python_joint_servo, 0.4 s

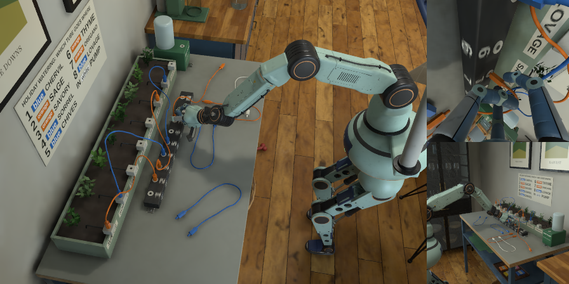R joints -14 57 75 -111 34 134, 761 69 878, 79 -32 -52, 48 -21 85, 27, tips 0 26 109, 17 10 146, -16 9 147. Torso joints 275. Base. Camera 417 1136 2072, 11 -63 -77, -98 -18 1
arm.servo_j([-0.244, 0.988, 1.313, -1.934, 0.586, 2.344])
arm.gripper.move(0.027)
arm.move_thumb(0.000, 0.026, 0.109)
arm.move_index(0.017, 0.010, 0.146)
arm.move_middle(-0.016, 0.009, 0.147)
torso.move(0.275)
base.move(0.000, 0.000, 0.000)

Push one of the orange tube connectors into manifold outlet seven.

arm.servo_j([-0.240, 0.976, 1.302, -1.906, 0.575, 2.306])
arm.move_index(0.017, 0.010, 0.147)
